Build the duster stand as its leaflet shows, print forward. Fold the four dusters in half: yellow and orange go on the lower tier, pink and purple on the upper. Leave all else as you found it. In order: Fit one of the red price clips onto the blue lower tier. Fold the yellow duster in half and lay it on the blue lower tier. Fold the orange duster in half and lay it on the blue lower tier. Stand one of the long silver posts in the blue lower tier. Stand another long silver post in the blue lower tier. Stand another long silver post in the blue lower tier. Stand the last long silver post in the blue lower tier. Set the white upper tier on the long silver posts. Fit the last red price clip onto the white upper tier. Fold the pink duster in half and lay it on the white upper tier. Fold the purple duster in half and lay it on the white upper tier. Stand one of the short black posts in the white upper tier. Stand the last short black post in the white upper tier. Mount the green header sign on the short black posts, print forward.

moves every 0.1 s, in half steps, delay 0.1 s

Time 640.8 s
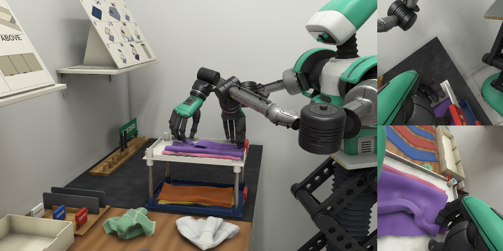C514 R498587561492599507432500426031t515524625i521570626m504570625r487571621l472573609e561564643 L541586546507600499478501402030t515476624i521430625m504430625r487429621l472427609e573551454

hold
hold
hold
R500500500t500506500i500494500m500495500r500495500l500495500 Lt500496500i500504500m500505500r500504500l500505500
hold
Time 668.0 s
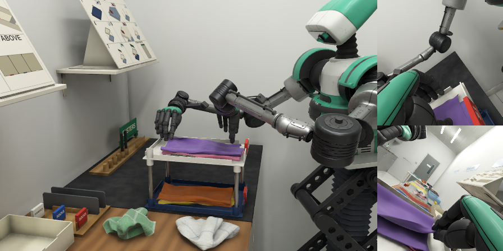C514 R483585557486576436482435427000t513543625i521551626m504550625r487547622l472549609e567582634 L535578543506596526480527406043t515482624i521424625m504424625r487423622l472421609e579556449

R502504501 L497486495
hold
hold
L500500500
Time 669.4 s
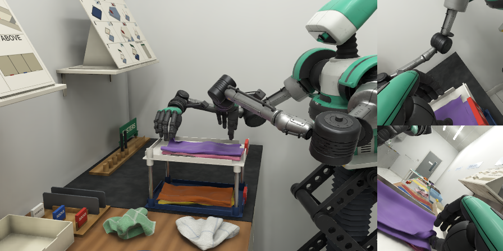C514 R484586557486578439481437424018t515530624i521563625m504562625r487563622l472564609e567581634 L534576542506596526480527406043t515482624i521424625m504424625r487423622l472421609e579555449

Rl500501500
R501500502 L499496498
R502500507502500499500t500499500i500501500m500501500r500501500l500501500 L498494493
R505498512507500498500 L497490487
R507498514509500498500l500501500 L496486482
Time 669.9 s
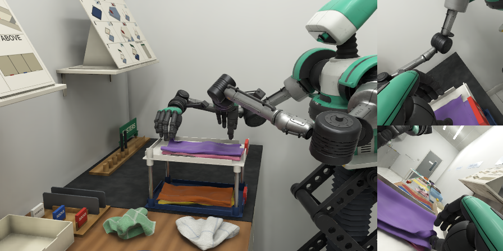C514 R484586558487579440481438424017t515531624i521563625m504563625r487564622l472566609e567581634 L533575542506596526480527406043t515482624i521424625m504424625r487423622l472421609e579555449

R506498518511500499500t500499500m500501500 L494482478
R505498520511502497500t500498500i500502500m500502500r500502500l500502500e500484523 L493480473e507484489
R507496520513500497500 L492478469
R509496521516500496500t500498500i500502500m500502500r500502500l500502500 L491478464
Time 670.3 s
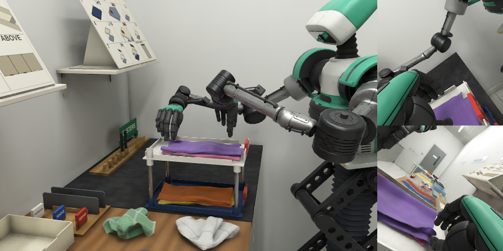C514 R485586562488583446480445419021t515529624i521564625m504565625r487565622l472567609e567579638 L532571537506596526480527406043t515482624i521424625m504424625r487423622l472421609e580553447

R509492519516500496500 L489478462
R507486519516500496500t500498500i500502500m500502500r500502500l500502500 L488478460l500501500
R506480516518500496500 L488480460498498499500
R507478519518500496500t500498500l500502500 L490482458t500498500i500502500m500501500r500501500
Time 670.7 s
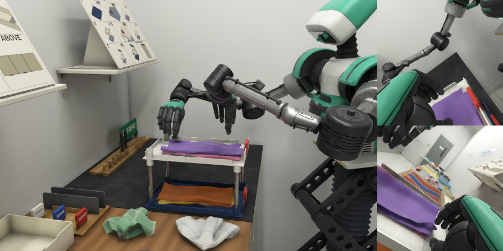C514 R487584566490589456479454414025t515527624i521567625m504567625r487567622l472569609e566575641 L530567529506596526480527406043t515483624i521424625m504424625r487423622l472422609e582551445

R507476519516500496500m500501500 L492486459496496501500t501495500l500501500
R507474520516500496500i500501500m500501500r500501500 L492486459496492501500t500498500m500502500r500502500
R508472523518500496500l500501500 L490486458494490500500t500497500i500502500r500502500l500502500
R508470523518500496500t500499500i500502500m500501500r500501500l500501500 L490486458494490500500t501493499i500504499m500503499r500503500l500503500
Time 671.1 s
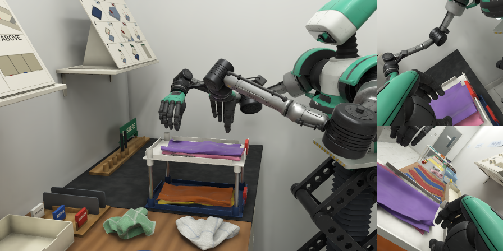C514 R488579571493594466478466409027t515526624i521568625m504568625r487568622l472570609e565570644 L528564520505597524484525404039t515479624i521426625m504426625r487425622l472423609e584549443

R508466525516500496500 L490488458493492502500t501500500i500501500m501500500
R508464525516500496500t500499500m500501500r500501500l500501500 L490490458493492502500t500496500i500502500m500502500r500502500l500503500
R506466522516500496500 L490492460494492500500t499502501i500500501m500501501l500501500e513484489
R505468520513500497500t500499500l500501500 L493492465496492501500t500498500i500501500m500501500r500502500l500502500
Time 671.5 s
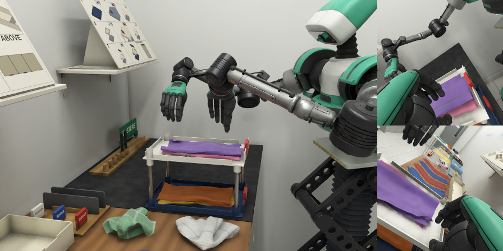C514 R490572576495597478477477405029t515525624i521569625m504569625r487569622l472571609e563564645 L526562511502598520490520402033t515476624i521429625m504427625r487428622l472426609e587547440

R506470518511500499500 L494494469496494501500t500493498i500504499m500502499
R504476516509500498500 L494496476496496501500t500500499i500502500m500502500
R503480513507500498500 L494496482498496499500t500502500
R502486509505500497500 L497498487498498499500
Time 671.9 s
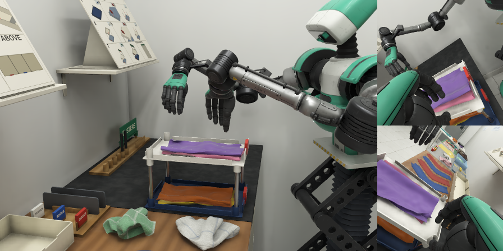C514 R491567580497599485477484404030t514524624i521569625m504569625r487570622l472572609e561559646 L525561505501598517494517402028t515473623i521431625m504429625r487429622l472427609e589545439

R501492504 Lt500502501
L501500498
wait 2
Rt501499500i500502501m500501500
Rt500492502i501510503m500505501r501496498l500499500
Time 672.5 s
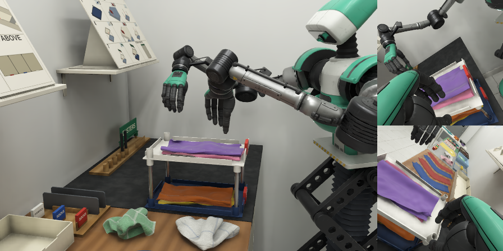C514 R491566581498599486477486404030t514524624i521569625m504569625r487570622l472572609e560558646 L524561504501599517495517402031t515476624i521431626m504430625r487429622l472427609e590545438

Rt500480502i501519502m501517502r501482487l503488496
Rt500470500i502528499m502528501r502470466l506474483
Rt501472497i502526497m502530499r502475456l507468462
Rm502520498r502490463l503481460
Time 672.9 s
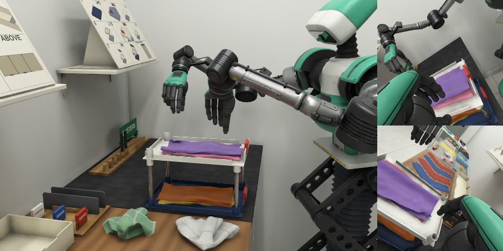C514 R491566581498599486477486404079t515500626i523595627m505592627r489543597l477551598e560558646 L524561504501599517495517402031t515476624i521431626m504430625r487429622l472427609e590545438

Rr500500479l500495472
Rr500501494l500501487
Rr500500498
R499498502500502500500t500501500r500500498 L499498498500498500500
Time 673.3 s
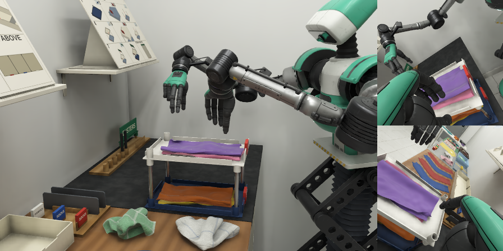C514 R491566581498599486477486404096t515488623i524606624m506606625r490539569l478539562e560558646 L524561504501599517495517402031t515476624i521431626m504430625r487429622l472427609e590545438

R498498506502506501500t500501500l500500498 L495496497502498501500
R497498510502510501500t500504501i500497501m500497500r500501498 L489494493504496501500
R495496511500512500500t500501501i500498501m500498500 L486494490504496501500
R492496514500516500500t500502501i500497501m500496500 L481492487504494499500
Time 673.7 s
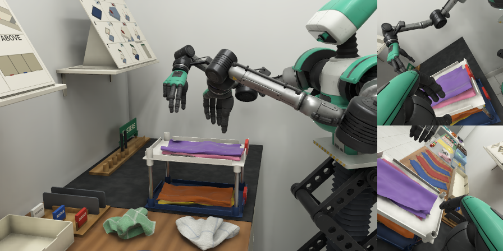C514 R490566582497599487472487405096t515490624i524604625m506604625r490540566l478539559e561558647 L523560503501598518497518402031t515476624i521431626m504430625r487429622l472427609e590545438

R490496520502522501500l501500500 L475490485506492500500
R489496526502526499500t500505501i500495501m500496500 L470488482508492500500
R486494529502530499500t500503501i500499500m500499500 L466486481510490501500
R484492531502532499500t500507502i500497501m500497501r500500498l500500499 L464486478510490501500
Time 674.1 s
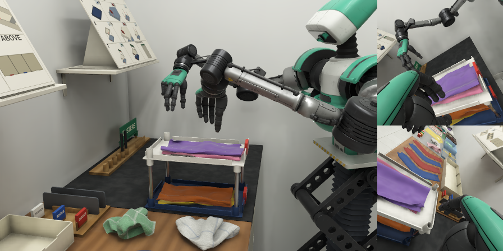C514 R488565587496599489457488410092t515494625i524600626m506601625r490540566l479539559e563557650 L517558499500597523502523403031t515476624i521431626m504430625r487429622l472427609e588545439

R483494533504534501500t500503500i500498500m500496500r501500500l500500501 L463486478510488503500
R483496533502534501500i500497499r500500501 L464488480512488503500
R484498535502534499500i500497499m500496499r500500501l500500501 L465488482512488501500
R484496537502532499500t499505499i500495499m500496500 L465488482510490501500
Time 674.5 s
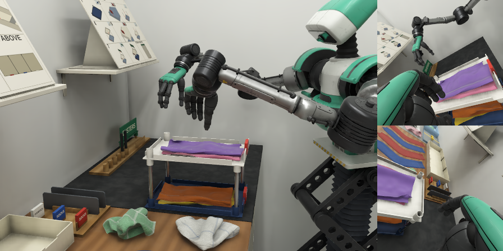C514 R484564593494599492437490423084t516498625i523597626m506597625r490540566l479539560e565556653 L510555495496595531510531406031t515476624i521431626m504430625r487429622l472427609e587545441

R484496537501532502500t499503499i500495500m500495500e511490520 L465488482510490501500
R482500537501534504500t500506499i500495500m500495500e513494520 L467488485510488503500
R484500537499534504500t500504500i500494500m500495500e516496519 L467490485510486503500e496496501
R484500537498532506500t500506500m500495500 L468490487508486502500
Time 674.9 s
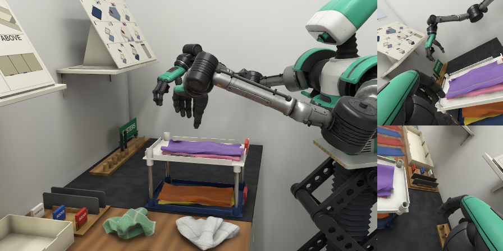C514 R480564601491599495420490440073t515503624i523591625m506591625r490540566l478539560e567555657 L502552492493592538517538409031t515476624i521431626m504430625r487429622l472427609e584546442

R483500539498532506500t500506500i500495500m500495500 L468490487508488502500
R483500539498532506500t500510500i500495500m500495500 L468490487509488505500
R483500541498534506500t500505500i500495500m500495500 L468492487509488505500
R483502541498534506500t500505500i500495500m500491500 L470492488508486502500
